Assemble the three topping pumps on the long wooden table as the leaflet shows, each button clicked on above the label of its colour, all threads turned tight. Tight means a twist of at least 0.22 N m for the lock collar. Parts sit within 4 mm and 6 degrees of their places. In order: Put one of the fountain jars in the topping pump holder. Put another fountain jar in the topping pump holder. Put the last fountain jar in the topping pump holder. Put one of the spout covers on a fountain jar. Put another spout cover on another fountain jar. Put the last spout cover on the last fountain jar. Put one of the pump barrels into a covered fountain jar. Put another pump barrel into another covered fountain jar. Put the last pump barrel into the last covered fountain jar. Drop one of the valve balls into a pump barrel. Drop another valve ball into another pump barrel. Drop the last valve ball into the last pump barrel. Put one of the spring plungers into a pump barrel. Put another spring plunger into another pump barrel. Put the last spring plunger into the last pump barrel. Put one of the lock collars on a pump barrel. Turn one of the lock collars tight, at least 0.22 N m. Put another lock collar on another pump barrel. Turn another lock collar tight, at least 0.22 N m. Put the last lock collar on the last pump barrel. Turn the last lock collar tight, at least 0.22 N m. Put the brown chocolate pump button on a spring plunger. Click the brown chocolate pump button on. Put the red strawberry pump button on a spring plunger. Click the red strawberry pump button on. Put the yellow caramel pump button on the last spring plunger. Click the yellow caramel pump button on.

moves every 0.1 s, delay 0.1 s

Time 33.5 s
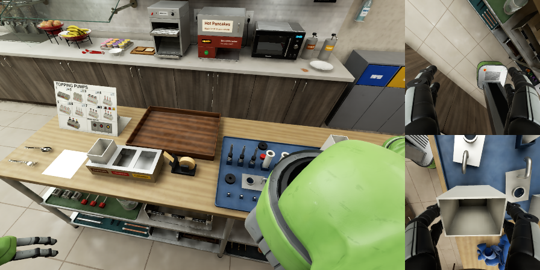C545 R649661331500600500525500597104t518440648i518560648m482560648r482440648e584616294 L371655271500600500582500557126t518574647i518426647m482426647r482574647e429614225 E465545

R500442499
R500443499
R500446499
R500454499
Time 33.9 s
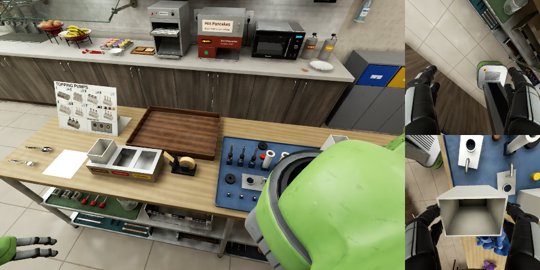C545 R649639331501600500525500597104t518440648i518560648m482560648r482440648e586601295 L372655271500600500582500557126t518574647i518426647m482426647r482574647e430614225 E465545

R500464498
R499475498
R499482498
R499490499
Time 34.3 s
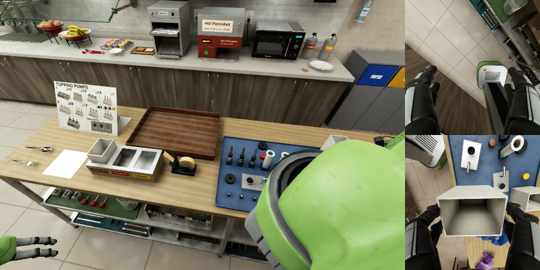C545 R649626331500600500525500597104t518440648i518560648m482560648r482440648e586590295 L372655271500600500582500557126t518574647i518426647m482426647r482574647e430614225 E465545

hold
hold
hold
R500498498
hold
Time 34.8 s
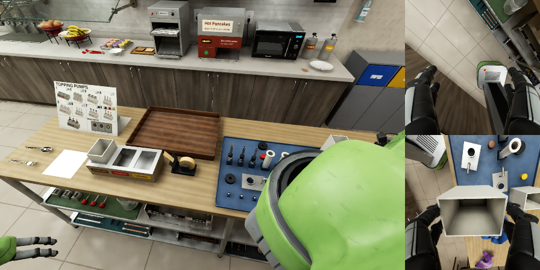C545 R649624331500600499525500597104t518440648i518560648m482560648r482440648e586589295 L372655271500600500582500557126t518574647i518426647m482426647r482574647e430614225 E465545

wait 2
B502503500
B510511500
B521522500
B532533500
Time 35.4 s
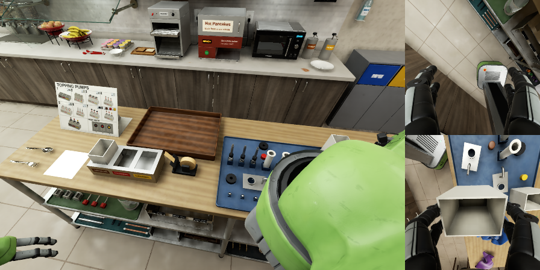C545 R647625331499600500525500597104t518440648i518560648m482560648r482440648e582589296 L370653271499600500582501557126t518574647i518426647m482426647r482574647e426614226 E465545

B538540500
B540542500
B538540500
B532534500
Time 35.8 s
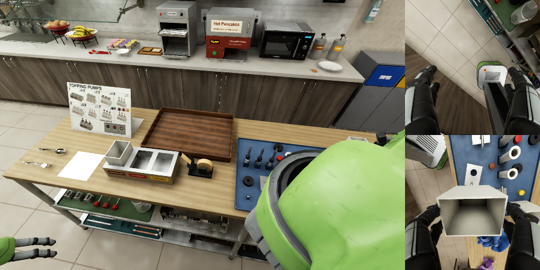C545 R649623330501600499525500597104t518440648i518560648m482560648r482440648e589589295 L372656271500600500582500557126t518574647i518426647m482426647r482574647e432614225 E465545

B522524500
B511512500
hold
hold
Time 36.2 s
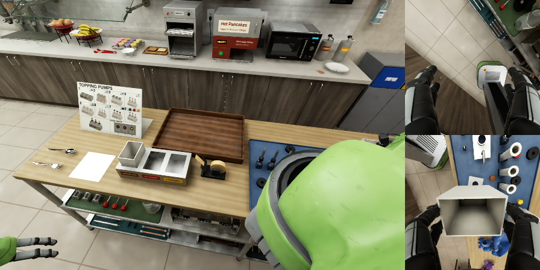C545 R650623330501600500525500597104t518440648i518560648m482560648r482440648e589589295 L373655271500600500582500557126t518574647i518426647m482426647r482574647e432614225 E465545

hold
hold
hold
hold
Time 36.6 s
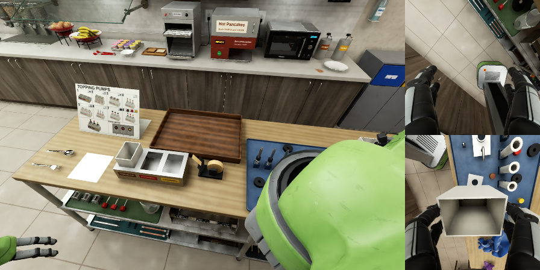C545 R648624331500600500525500597104t518440648i518560648m482560648r482440648e585589295 L371654271499600500582500557126t518574647i518426647m482426647r482574647e428614225 E465545

hold
hold
hold
hold
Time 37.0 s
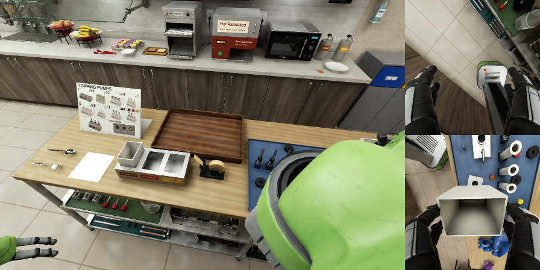C545 R649624331500600499525500597104t518440648i518560648m482560648r482440648e587589295 L372655271500600500582500557126t518574647i518426647m482426647r482574647e430614225 E465545

R491498511500494500500
R479498526500487500500e488494511 Le500501500
R468498540500480500500
R463498548501476500500
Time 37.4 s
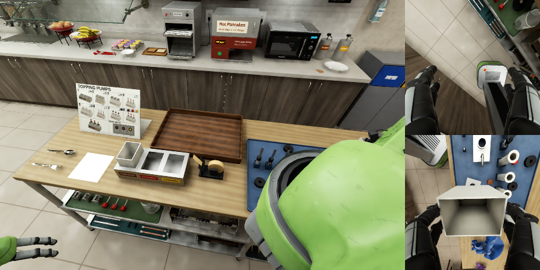C545 R642625340500600499509501600104t518440648i518560648m482560648r482440648e582588299 L371655271500600500582500557126t518574647i518426647m482426647r482574647e429615226 E465545

R459498551501473500500
R457498550501472500500
R453498547500472500500
R450498544500472501500
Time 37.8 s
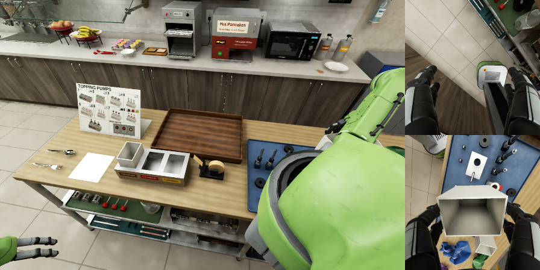C545 R625625361500600499471501596104t518440648i518560648m482560648r482440648e575588308 L372655271500600500582500557126t518574647i518426647m482426647r482574647e430614225 E465545

R447498541501473501500
R445498538501473501500
R443499535501473500500
R442498532501473500500
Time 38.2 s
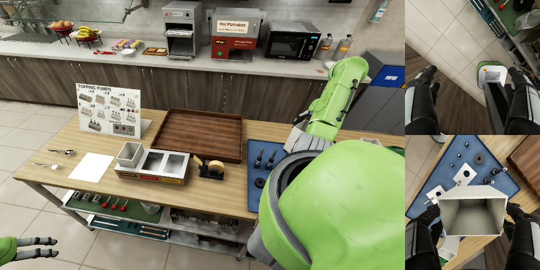C545 R603625378500600500436500577104t518440648i518560648m482560648r482440648e565587316 L372655271500600500582500557126t518574647i518426647m482426647r482574647e430614225 E465545

R440498529500473500500
R438498526500472501500
R436499522500472501500
R436498519501473501500
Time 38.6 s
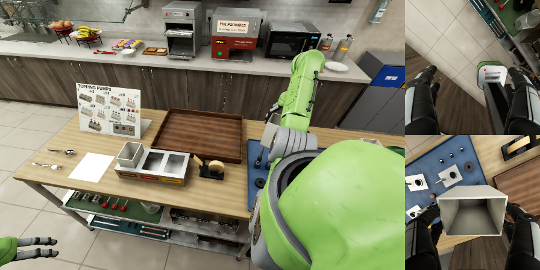C545 R578625390500600499411500546104t518440648i518560648m482560648r482440648e553586321 L372655271500600500582500557126t518574647i518426647m482426647r482574647e430614225 E465545

R434498515501473500500
R433498512501472500500
R433499508500472501500
R433498506500473501500
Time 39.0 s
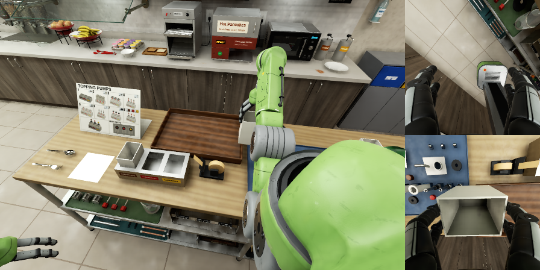C545 R551625396500600500400500509104t518440648i518560648m482560648r482440648e541586323 L372655271500600500582500557126t518574647i518426647m482426647r482574647e430614225 E465545

R433498502500473501500
R432498498500473500500
R432498494500473501500
R432498491500473501500
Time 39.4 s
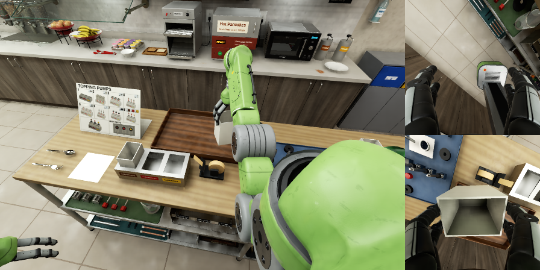C545 R523624396501600500405500470104t518440648i518560648m482560648r482440648e529585323 L372655271500600500582500557126t518574647i518426647m482426647r482574647e431614225 E465545

R433499488500472501500
R434498485501472500500
R435498482501473501500e470504494
R436498479500473501500e470505495
